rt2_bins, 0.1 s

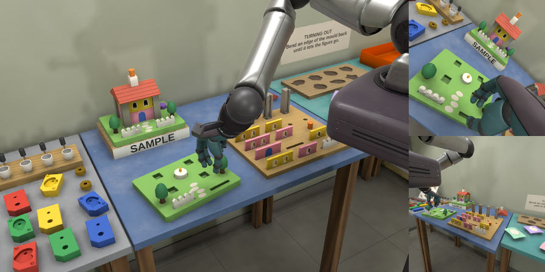R 413 216 93, -3 2 -100, 99 -14 -3, 23, tips 15 28 125, 24 66 126, 7 66 125, -10 40 66, -22 39 59. Base. Camera -181 748 671, 64 -56 -52, -67 -74 -4

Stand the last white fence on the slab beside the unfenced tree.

0 124 110 127 128 128 128 193 128 128 128 128 128 128 128 128 128 128 128 128 128 128 128 128 128 128
